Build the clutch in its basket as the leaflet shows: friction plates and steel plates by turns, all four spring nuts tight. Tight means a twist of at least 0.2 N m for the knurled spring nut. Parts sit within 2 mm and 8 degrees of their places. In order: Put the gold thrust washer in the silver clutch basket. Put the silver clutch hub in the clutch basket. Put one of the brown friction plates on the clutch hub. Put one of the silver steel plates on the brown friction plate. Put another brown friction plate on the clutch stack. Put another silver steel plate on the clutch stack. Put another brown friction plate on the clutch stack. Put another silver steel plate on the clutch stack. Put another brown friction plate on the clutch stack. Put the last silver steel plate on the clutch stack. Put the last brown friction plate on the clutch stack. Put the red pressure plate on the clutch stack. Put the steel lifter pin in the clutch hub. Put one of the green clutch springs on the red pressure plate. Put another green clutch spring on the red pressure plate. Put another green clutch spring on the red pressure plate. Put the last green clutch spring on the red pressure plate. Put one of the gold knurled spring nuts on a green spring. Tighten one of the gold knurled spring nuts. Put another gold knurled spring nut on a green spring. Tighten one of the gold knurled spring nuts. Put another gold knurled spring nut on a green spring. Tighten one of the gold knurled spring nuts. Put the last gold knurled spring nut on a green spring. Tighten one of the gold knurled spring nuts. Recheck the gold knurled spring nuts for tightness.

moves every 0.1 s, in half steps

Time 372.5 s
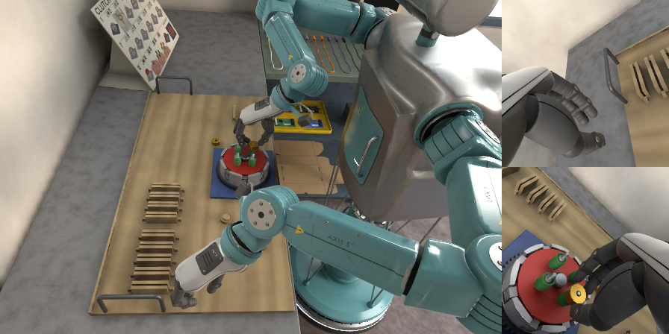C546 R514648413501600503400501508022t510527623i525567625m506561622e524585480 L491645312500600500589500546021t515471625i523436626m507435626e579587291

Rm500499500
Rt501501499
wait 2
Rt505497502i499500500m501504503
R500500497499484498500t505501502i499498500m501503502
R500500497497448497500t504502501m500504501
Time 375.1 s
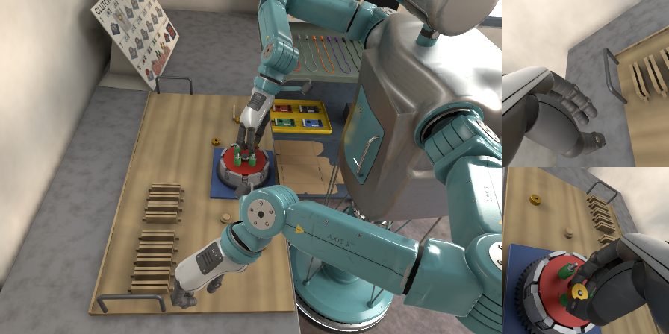C546 R514648412502600502439503421015t515530624i525560625m506560625e527588503 L491645312500600500589500546021t515471625i523436626m507435626e579587291

R500500500501550502500e493488469
R500500500501578502500
R500500500503590503500
R498500501503592503500t509532487i498485494e489492416
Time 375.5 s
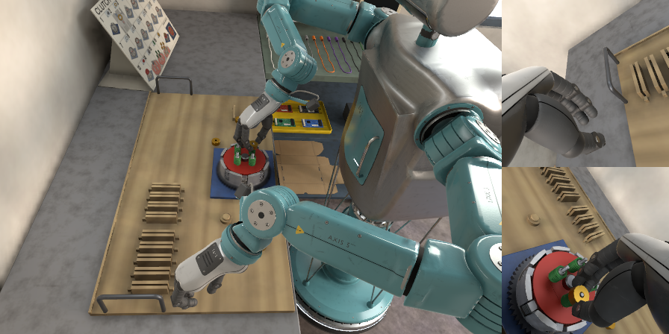C546 R515648412502600502406503465014t506531623i523558625m508562625e525587494 L491646312500600500589500546021t515471625i523436626m507435626e579587291

R498500501503592503500t513532487i498487495m497483492
R500498503501576502500t516531487m497482491
R501500502502540499500t518531487m497483491e500498462
R500500503502512499500m499481491
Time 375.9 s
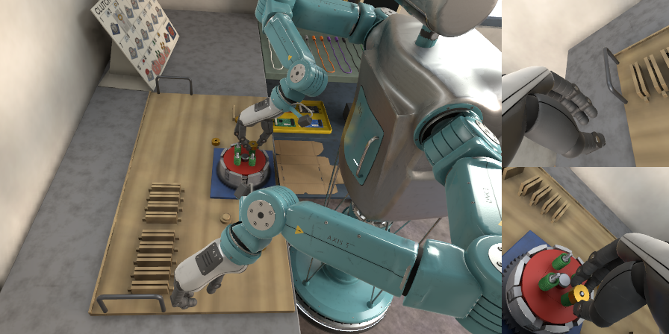C546 R515648412502600502400502507013t507532623i525558625m506562625e524586480 L491646312500600500589500546021t515471625i523436626m507435626e579588291

hold
Rt517530487i495486494
R498498501500502500500t510518495i497492497m500490496
Rt500502500i500499500m500499500
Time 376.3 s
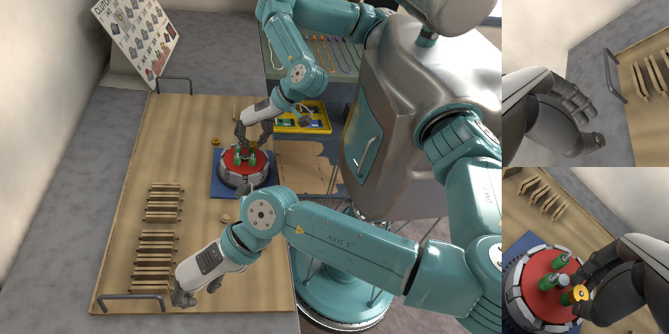C546 R514648412502600502400502507014t508531623i525559625m506562626e524586480 L491645312500600500589500546021t515471625i523436626m507435626e579588291

Rt499500500i501500500m500501500
Rt500499500i500501500m499502500
R500500500t501499499i500502499m500502499
Rt501499499i500503499m500502499
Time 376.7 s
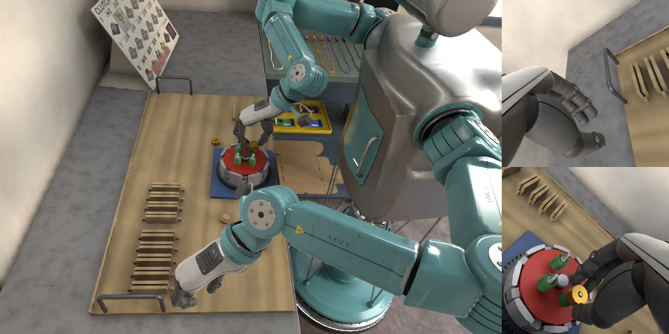C546 R514648412502600502400502508019t507528623i526561625m506564625e524586480 L491645312500600500589500546021t515471625i523436626m507435626e579588291

Rt504497500i500507500m500504500
Rt507497501i499507501m500503500
Rt507498501i498504501
Rt504500501
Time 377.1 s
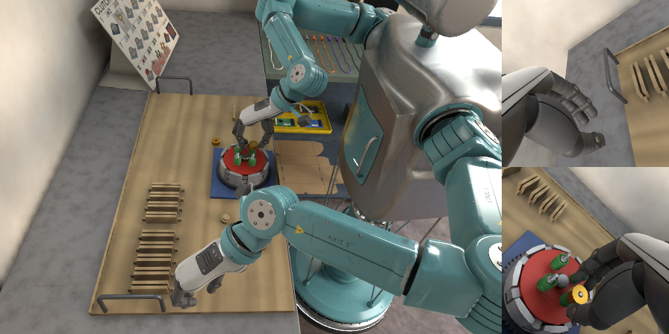C546 R514648412502600502400502508027t513525624i525567625m506567625e524586480 L491645312500600500589500546021t515471625i523436626m507435626e579588291

Rt502501500
Rt501501500
hold
R500500500500480500500
R500500500499442498500
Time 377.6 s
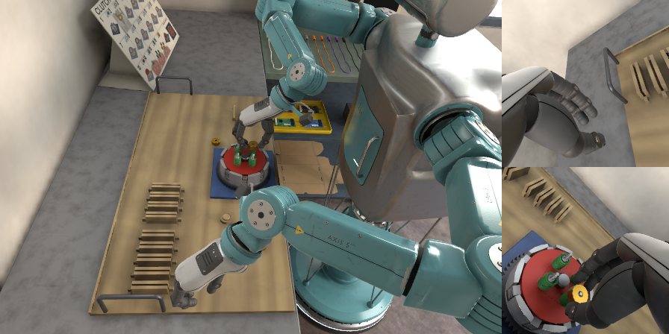C546 R514648412502600503400502497026t515526624i524567626m505567625e524586481 L491646312500600500589500546021t515471625i523436626m507435626e579588291

R500500500497412497500m501500500e505502583
R500502497497400497500
R502506493497398497500e514508581
R499504498499400496500m501502501
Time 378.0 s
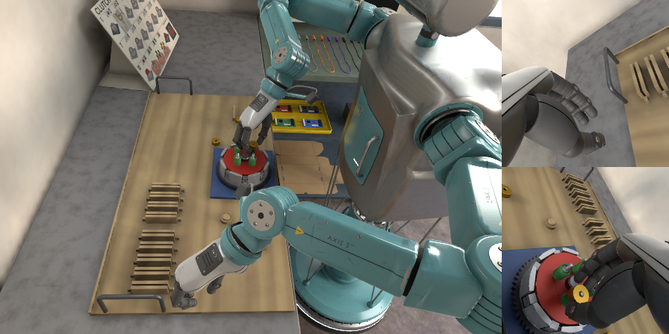C546 R514648412502600503427504432026t515526624i524567626m507567625e526587498 L491646312500600500589500546021t515471625i523436626m507435626e579587291

R498498501497418497500
R498498501496454498500
hold
Rm499500500
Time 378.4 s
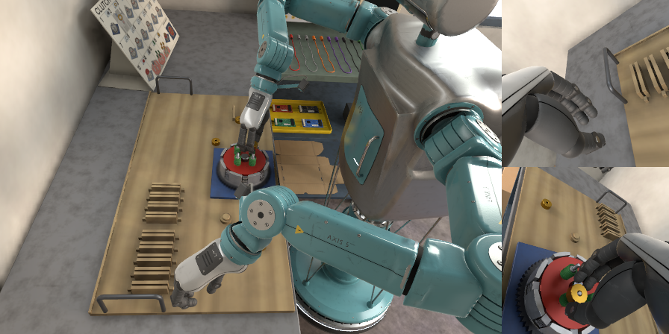C546 R514648412502600503450503414026t515526624i524567626m507567625e528588504 L491646312500600500589500546021t515471625i523436626m507435626e579587291

Rt500504500i500495500m499495500
hold
Rt500504500i500494500m500495500
Rt500499500i500494500m500495500
Ri500499500m500497500
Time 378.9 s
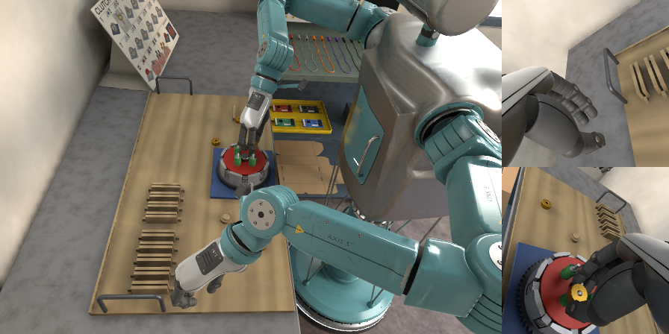C546 R514648412502600502449503414020t515527625i524561626m506561626e528588505 L491645312500600500589500546021t515471625i523436626m507435626e579587291

Rt501511497i499495498m500496498
Rt503525492i498490496m500492495
Rt503530489i497487495m499489494
R502500499500514500500t503528490
R502500499501550502500t503528490i497486495m499488495
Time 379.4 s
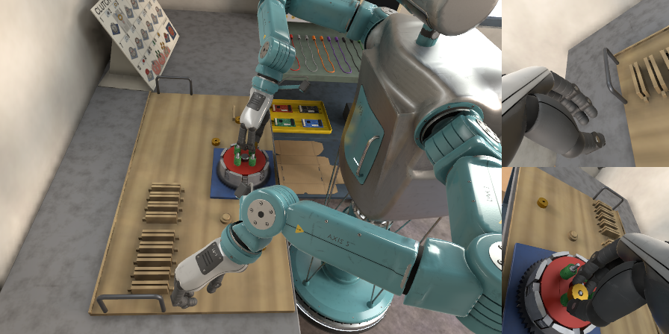C546 R515648412502600502442503419016t514530624i523561625m505561625e528588504 L491645312500600500589500546021t515471625i523436626m507435626e579587291

R500500500503582503500t504528489i498485494m500487494
R497500500503598503500t506529489e486484432
R497500500503602503500t509530487i497485494m500485492
R498500501503602503500t512530488i497487495m499484492
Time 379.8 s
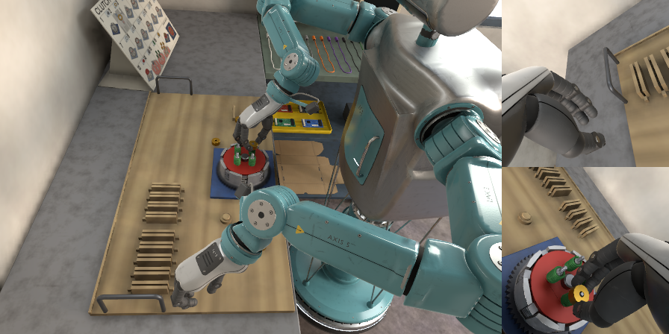C546 R515648412502600502403502475013t506532623i524558624m507562625e525586491 L491645312500600500589500546021t515471625i523436626m507435626e579587291

R498500501503590503500t515530488m499485493e495498417
R500502503501554502500t518529488
Rm500483492
hold
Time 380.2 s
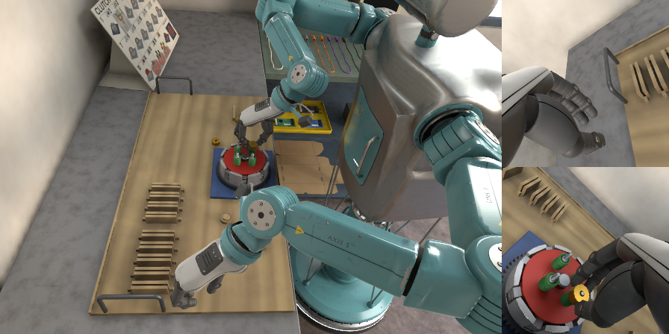C546 R515648412501600502400501507013t506532623i525558625m506562625e524586480 L491645312500600500589500546021t515471625i523436626m507435626e579588291

Rt519529488i496487495
Rt518530488i495485494
Rt512520493i497490496m499490495
Rt502505499i500497499m500498499
Rt499500500i501500500m500501500
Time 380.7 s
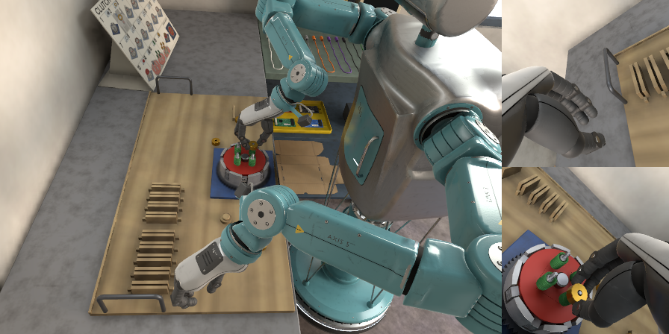C546 R514648412502600502400501507014t508531623i525560625m507561625e524586480 L491645312500600500589500546021t515471625i523436626m507435626e579588291

Rt500499500i500501500m500502500
Rt501499500i500502500m500502500
Rt501498500i500503500m500502500
Rt503496500i500506500m500505500
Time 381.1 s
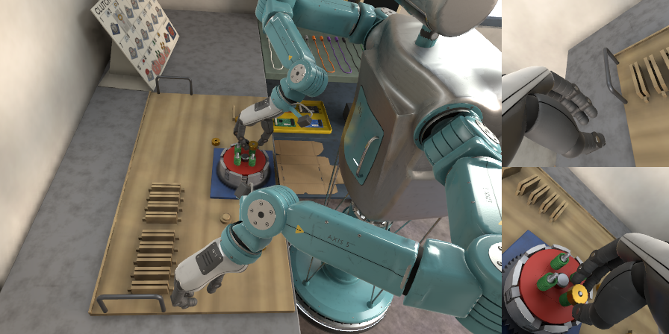C546 R514648412502600502400501508020t507528623i526563625m507564625e524586480 L491645312500600500589500546021t515471625i523436626m507435626e579588291

Rt507496501i499505500
Rt507498501m499502500
Rt505500501i499501500
Ri499500500
hold
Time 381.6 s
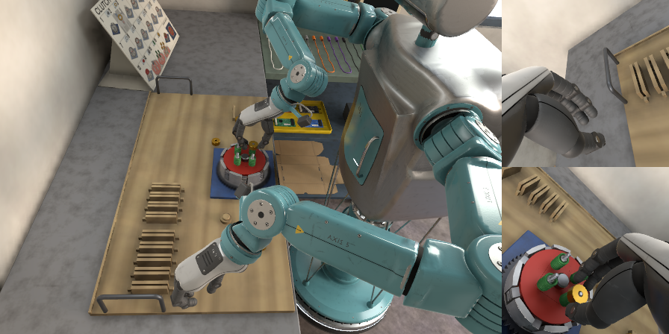C546 R514648412502600502400501508026t514526624i524567625m506567625e524586480 L491645312500600500589500546021t515471625i523436626m507435626e579588291

Rt501501500
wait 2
R500500500500466497500
R500500500500430497500
R500500500497416497500e506502580
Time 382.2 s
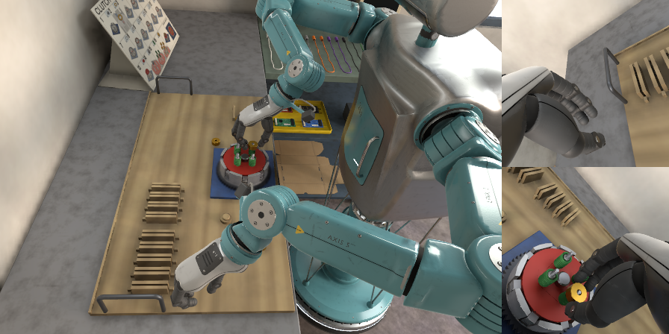C546 R514648413502600503401502484025t515526624i524567625m505566625e525586486 L491645312500600500589500546021t515471625i523436626m507435626e579588291

R502502493497414497500m501502501
R502504493497412497500e512506570
R499504498497418497500m501504501
R498498501496450498500m501501500
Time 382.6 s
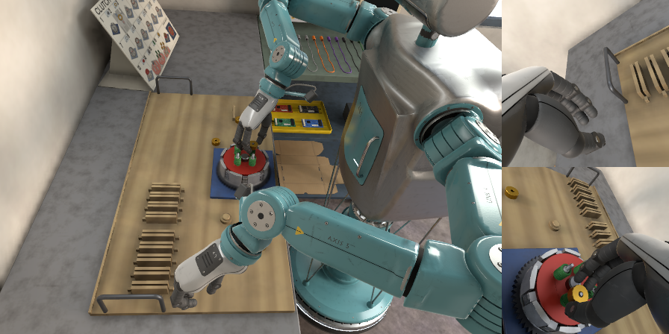C546 R514648412502600503429503430026t515526624i524567625m506567625e527587501 L491646312500600500589500546021t515471625i523436626m507435626e579587291

R500498500497482500500
Rm500499500
Rt500503500i500498500m500497500
Rt500501500i500495500m500495500
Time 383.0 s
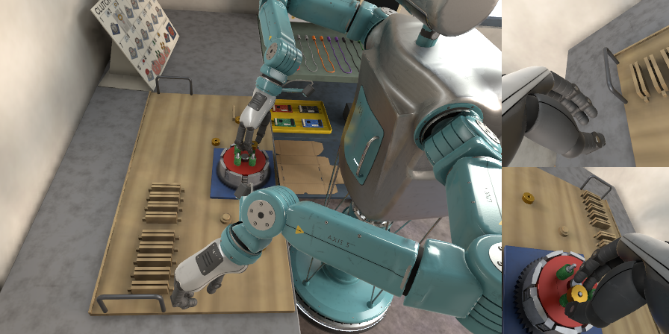C546 R514648412501600502435503424025t515526625i524567625m507567625e527587502 L491646312500600500589500546021t515471625i523436626m507435626e579587291

Rm500495500
Ri500495500m500495500
Ri500495500m500495500
Ri500497500m499500500
Rt501513496i499495498m499495497
Rt503526492i498490496m499489495
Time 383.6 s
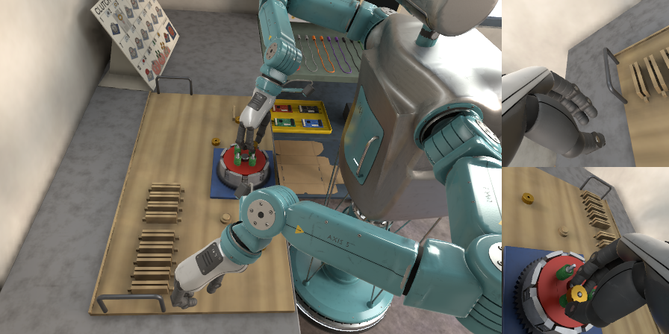C546 R514648412502600502435503424020t515526625i524561626m506562626e527587502 L491646312500600500589500546021t515471625i523436626m507435626e579587291

R500502500502504499500t503529490i497488495m499487494
R500500500502534499500
R500500500501566502500t505529488i497486494m499485493
R498500501503582503500t506530488e488490438
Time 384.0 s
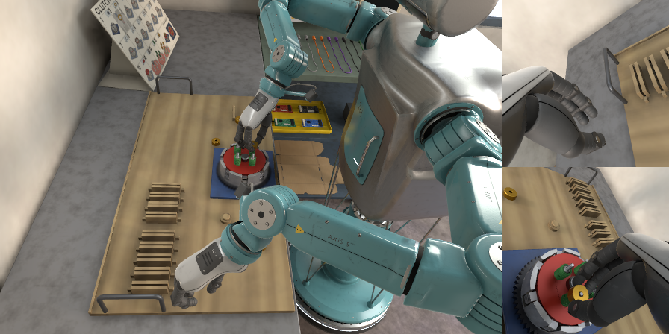C546 R515648412502600502419503442016t512530624i523560625m505561625e526587498 L491645312500600500589500546021t515471625i523436626m507435626e579587291

R497500503503586503500
R498500501503586503500t508530488e493492418
R498500501501580502500
R500502503501552502500t515529488i498489496
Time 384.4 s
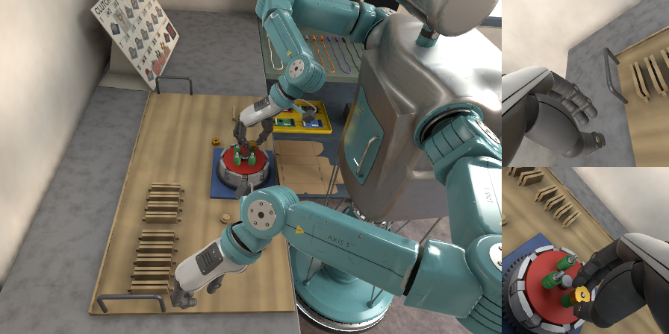C546 R514648412502600502400502498014t505531623i523557624m506563626e524586482 L491645312500600500589500546021t515471625i523436626m507435626e579587291

Rm500481490
R501500504502506499500t519529488
hold
hold
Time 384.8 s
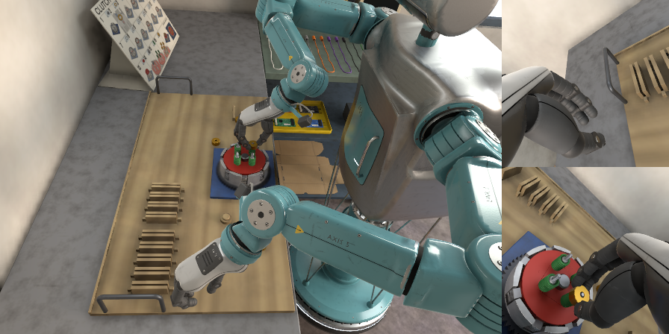C546 R514648412501600502400501508014t506531623i524557624m509563626e524586479 L491646312500600500589500546021t515471625i523436626m507435626e579587291

Rt520529488
hold
Rt514523493i498491497m497485493
Rt505508498i499497499m498495498
Rt499500500i500501500m500501500
Rt500499500m500501500
Rt501498500i499502500m501502500
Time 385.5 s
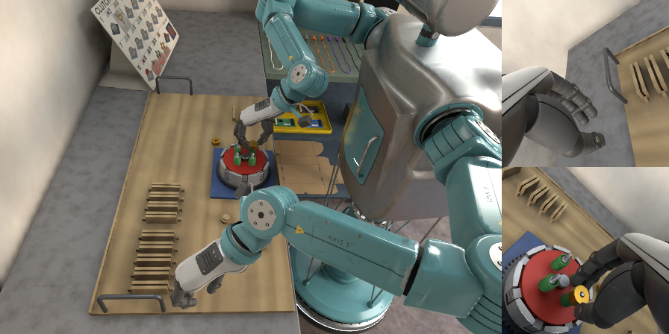C546 R514648412501600502400501508017t504530623i525559625m509564626e524586479 L491646312500600500589500546021t515471625i523436626m507435626e579587291

Rt501498500i499502500m500502500
Rt503496500i500505500m500505499
Rt506497501i500506500m499504499
Rt507498501i499506500m499504499
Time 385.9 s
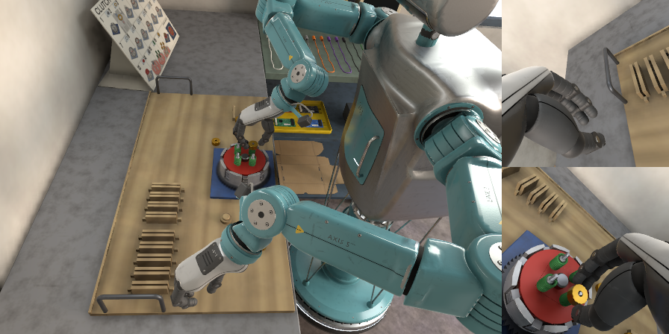C546 R514648412501600503400501508024t508526623i525564625m509567625e524586479 L491645312500600500589500546021t515471625i523436626m507435626e579587291

Rt506500501i499503500m498503500
Rt504501501m498502501
Rm497500501
Rm499499500
